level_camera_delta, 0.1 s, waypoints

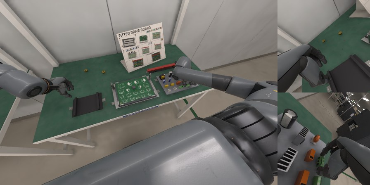R 379 558 446, 6 98 -17, 99 -4 10, 18, tips 17 22 123, 26 70 125, 6 44 75, -13 40 67. L -386 429 291, 0 100 0, 31 0 -95, 35, tips 17 -21 124, 26 -72 125, 6 -72 125, -13 -40 66. Base. Head -21 56. Camera 579, 0 83 56, 100 0 0

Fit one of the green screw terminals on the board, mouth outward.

R500499500500500501499t500501500i500499500m500500500r500500499 L501499500t500499500i500501500m500501500r500500499 B500500500 E500500
